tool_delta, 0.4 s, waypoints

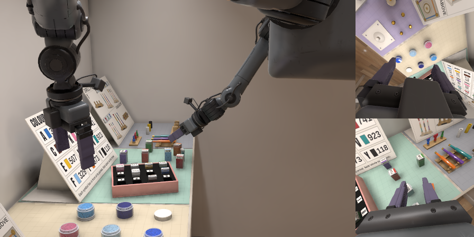R -18 440 1488, -71 61 35, 45 0 89, 39. L -226 269 792, 1 98 20, -69 -14 72, 94. Base. Camera 533, 0 24 97, 100 1 0

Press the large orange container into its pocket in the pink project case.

R495536515491500506500 L500500500 B500500500
